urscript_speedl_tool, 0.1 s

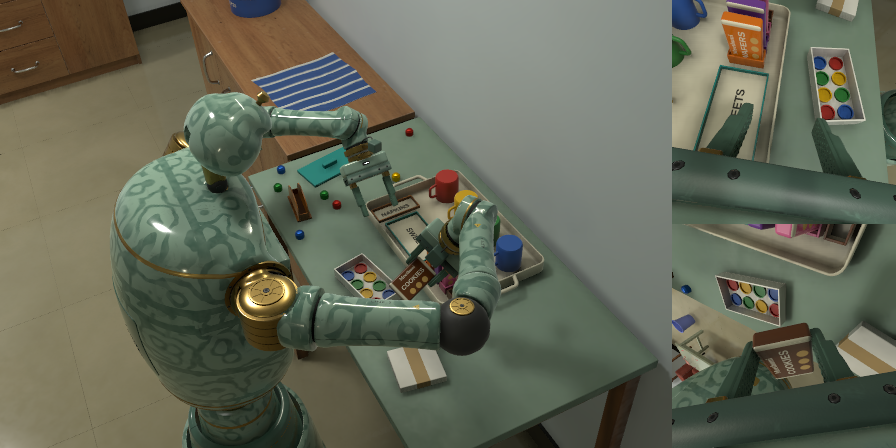R 71 1158 1104, -47 85 22, 65 50 -57, 55. L -12 1192 1354, 29 71 -64, -93 3 -37, 65. Base. Camera 2110, -7 67 74, 100 10 0

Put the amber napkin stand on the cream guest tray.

speedl(in_tool([0.103, 0.054, -0.086, 0.67, 0.88, -1.36]), a=5) # right
rq_move(130) # right
speedl(in_tool([-0.192, 0.165, -0.141, -0.08, -0.75, 0.09]), a=5) # left
rq_move(111) # left
set_base([0.000, 0.000, 0.00])
